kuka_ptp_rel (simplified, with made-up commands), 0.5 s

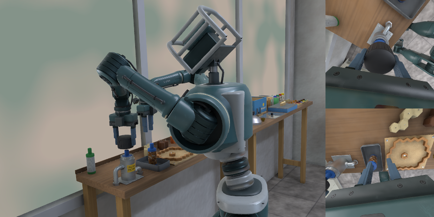R joints 132 60 -125 118 -71 82 -114, 386 -266 1046, 0 1 -100, -25 -97 -1, 37. L joints 126 3 -119 92 -52 67 158, 408 -39 1042, -1 -1 -100, -100 6 1, 65. Torso joints 406. Base. Camera -115 1104 1379, 29 -94 -16, -96 -29 -5

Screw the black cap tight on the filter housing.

R: PTP_REL {A1 0.03, A2 0.19, A3 0.01, A4 0.04, A5 -0.06, A6 0.09, A7 -0.09}
L: PTP_REL {A1 -2.63, A2 -2.12, A3 -1.85, A4 -0.19, A5 -1.92, A6 -3.27, A7 1.38}
L: GRIP(57.0)
